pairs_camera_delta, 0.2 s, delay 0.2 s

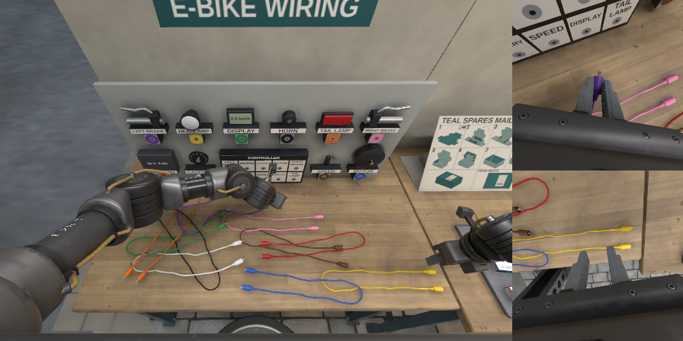R 490 242 625, -1 54 84, 99 -8 7, 28. L 65 92 835, 28 15 95, 84 45 -31, 14. Base. Head 0 52. Camera 1595, 0 -62 -78

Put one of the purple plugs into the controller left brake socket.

R: position x=+0 y=+0 z=+0 | L: position x=-119 y=-39 z=-19 rotation rx=+3.3 ry=-14.9 rz=-18.9 grip=-14 | base forward=+0 left=+0 turn_left=+0.0
